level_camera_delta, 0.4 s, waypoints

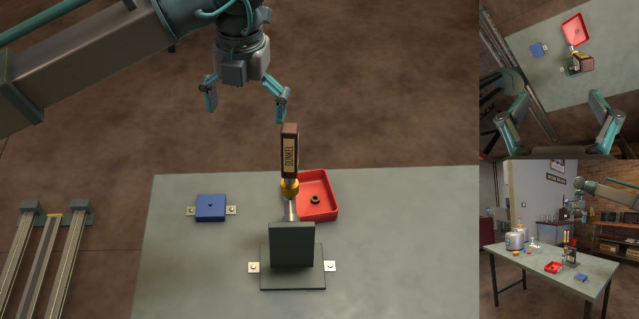R -29 583 654, 0 100 0, 95 0 -31, 96. Base. Camera 919, -5 72 69, 100 7 0

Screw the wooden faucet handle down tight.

done
